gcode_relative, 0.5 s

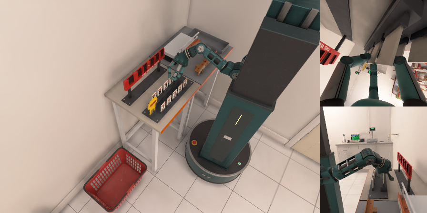R -85 453 105, -74 12 -67, -16 -99 0, 18, tips 0 -17 152, 15 9 152, -15 9 152. Base. Camera -964 119 1086, 53 25 -81, 46 -89 3

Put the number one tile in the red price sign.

G91 G1 X0.0 Y0.0 Z0.0 A0.0 B0.0 C0.0 S3.9
M100 (thumb) 0.0 4.3 0.3
M100 (index) -4.0 -2.3 0.1
M100 (middle) 5.3 -3.3 0.3
